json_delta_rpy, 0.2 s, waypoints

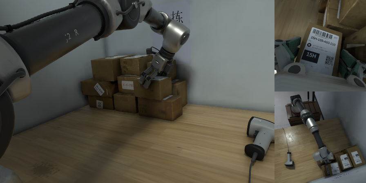R 1044 118 904, 4 57 -82, 100 -8 -1, 112. Camera 215 -381 1115, 79 55 -25, 55 -83 -8

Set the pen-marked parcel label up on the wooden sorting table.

{"arm": {"position": {"x": -0.2, "y": -0.2, "z": -0.4}, "rotation": {"roll": 0.0, "pitch": -0.1, "yaw": 0.4}, "grip": 0.64}}
